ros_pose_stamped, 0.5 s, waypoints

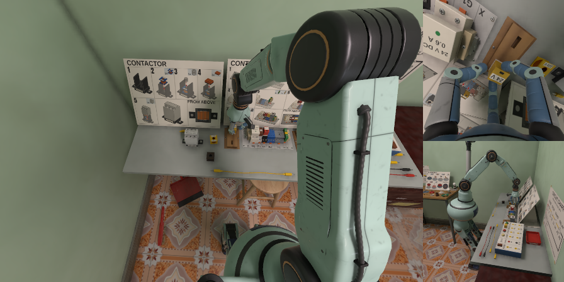R 483 119 51, 0 0 -100, 1 100 0, 32, tips 0 -22 146, 22 12 146, -22 11 146. Base. Camera 39 213 673, 51 2 -86, 4 -100 0
pose: {position: {x: 0.4827, y: 0.1193, z: 0.0511}, orientation: {x: -0.003, y: -1.000, z: 0.001, w: 0.000}}
gripper: {position: 0.0319}
thumb: {thumb_x: 0.0000, thumb_y: -0.0215, thumb_z: 0.1455}
index: {index_x: 0.0223, index_y: 0.0116, index_z: 0.1461}
middle: {middle_x: -0.0224, middle_y: 0.0114, middle_z: 0.1461}
base: {forward: 0.0000, left: 0.0000, turn_left: 0.000}

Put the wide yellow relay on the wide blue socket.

pose: {position: {x: 0.4790, y: 0.0775, z: 0.1257}, orientation: {x: -0.003, y: -1.000, z: 0.001, w: 0.000}}
gripper: {position: 0.0169}
thumb: {thumb_x: 0.0000, thumb_y: -0.0217, thumb_z: 0.1455}
index: {index_x: 0.0179, index_y: 0.0106, index_z: 0.1449}
middle: {middle_x: -0.0186, middle_y: 0.0106, middle_z: 0.1449}
